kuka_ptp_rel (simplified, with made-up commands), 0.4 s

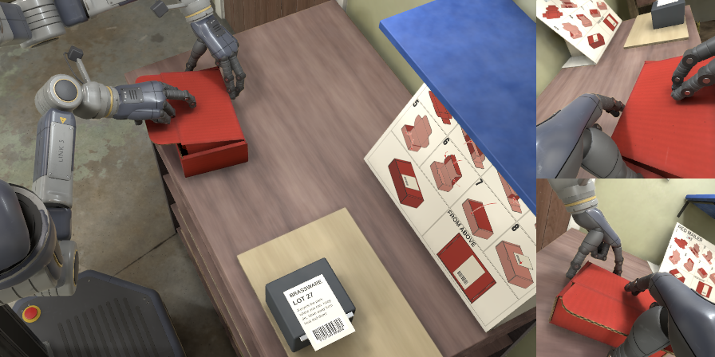R joints -85 28 19 78 -62 -81 80, 388 185 848, 36 12 -92, 91 -24 33, 96, tips 15 -12 123, 23 104 125, 6 107 125, -10 40 66, -21 39 60. L joints 48 52 -60 62 83 -85 -51, 513 234 823, -26 -16 -95, -53 85 0, 96, tips 15 13 123, 24 -107 124, 7 -106 125, -10 -40 66, -21 -39 59. Torso joints 558. Base. Camera 210 -648 1878, 24 48 -84, 90 -45 0

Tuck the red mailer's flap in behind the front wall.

R: PTP_REL {A1 -0.92, A2 -2.29, A3 -2.37, A4 -4.87, A5 -5.89, A6 1.46, A7 7.80}
L: PTP_REL {A1 1.56, A2 -1.30, A3 -0.76, A4 1.63, A5 -0.60, A6 0.03, A7 -0.03}
